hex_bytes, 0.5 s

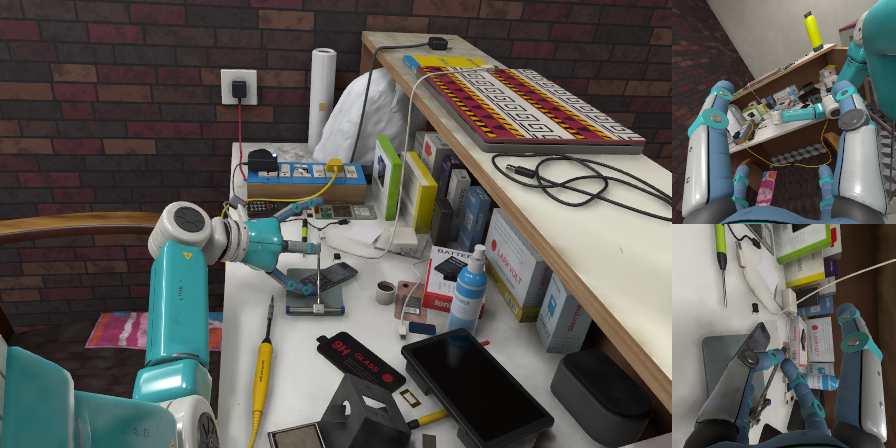R -4 461 700, 83 34 44, 56 -48 -68, 0, tips 0 -9 123, 75 0 122, 0 4 120, -63 0 126. L -566 201 392, 97 7 22, 23 -31 -92, 126, tips 0 73 123, 73 0 123, 0 -73 123, -73 0 123. Camera 528, 3 51 86, 100 -7 0

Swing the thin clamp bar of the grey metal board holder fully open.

7E58497CD76C8A6964FFF8008667D67E38008078007757BD820800808800800800800800800000800800800800800800800800800800800800
